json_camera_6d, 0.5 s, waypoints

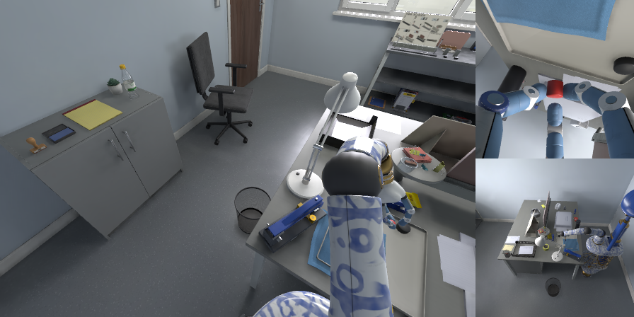R 508 204 652, 39 91 16, 83 -42 37, 18, tips 0 -18 147, 15 9 146, -13 8 146. Base. Head 31 46. Camera 764, 0 -70 -72
{"arm": {"position": [0.508, 0.204, 0.652], "rotation": [-0.407, 0.009, 0.913, 0.826, -0.423, 0.372], "gripper": 0.018, "thumb": [0.000, -0.018, 0.147], "index": [0.015, 0.009, 0.146], "middle": [-0.013, 0.008, 0.146]}, "base": [0.000, 0.000, 0.000], "head": [0.550, 0.799]}

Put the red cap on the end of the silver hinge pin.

{"arm": {"position": [0.449, 0.198, 0.659], "rotation": [-0.705, 0.111, 0.700, 0.612, -0.402, 0.681], "gripper": 0.015, "thumb": [0.000, -0.016, 0.146], "index": [0.013, 0.007, 0.145], "middle": [-0.013, 0.008, 0.146]}, "base": [0.000, 0.000, 0.000], "head": [0.549, 0.799]}
